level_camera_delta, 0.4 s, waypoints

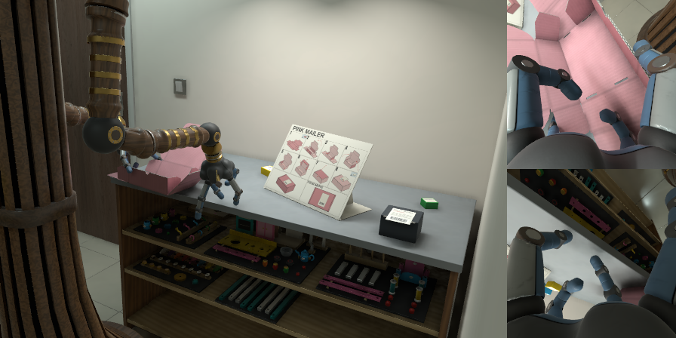R -93 592 1575, 17 92 34, -80 -7 60, 50, tips 0 -60 179, 140 0 160, 0 10 179, -35 0 132. L -455 573 1856, 61 68 -40, -44 -13 -89, 195, tips 0 105 179, 34 0 132, 0 -119 173, -34 0 132. Base. Camera 1447, 1 29 96, 100 -4 0

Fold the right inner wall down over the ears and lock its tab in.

R500500499500500500501t500500500i500500500m500500500r501500500 L500504497500500500466t500471504i499500501m501518506r500500500 B500500500
